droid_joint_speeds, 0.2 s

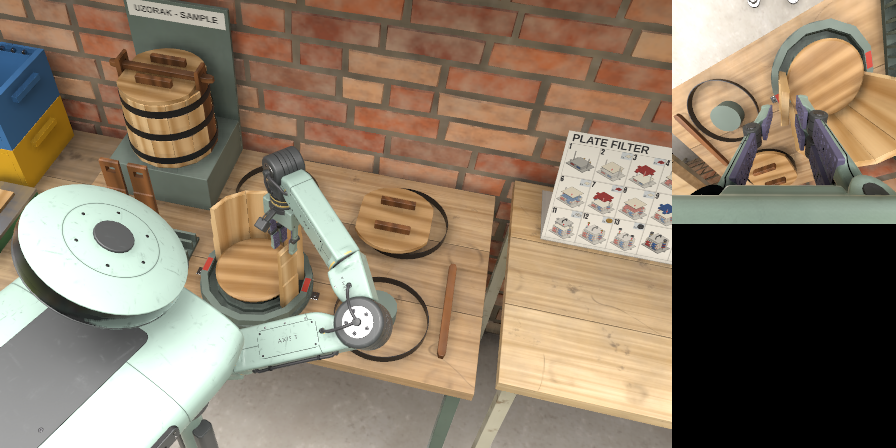R joints 61 108 -62 120 -59 103 -108, 580 31 250, 0 1 -100, 8 100 1, 30. Torso joints 618. Base. Camera -174 -586 1423, 56 36 -75, 57 -82 3

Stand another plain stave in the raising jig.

[-0.13, 0.18, 0.09, -0.12, 0.21, 0.02, 0.20, 0.73, 0.000, 0.000, 0.000, 0.00]
